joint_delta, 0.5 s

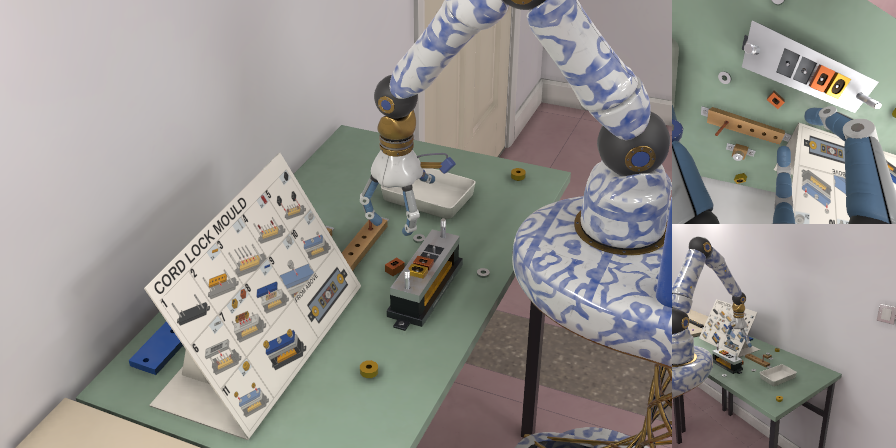R joints -27 27 -19 119 16 35 -86, 449 75 134, 0 1 -100, 12 99 1, 110, tips 0 -118 121, 31 17 146, -31 18 147. Torso joints 585. Base. Camera -223 1465 1209, 41 -71 -57, -88 -47 -5

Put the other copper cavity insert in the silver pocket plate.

R635551635464401465029501t500499500i500500500m500500500 B500500500
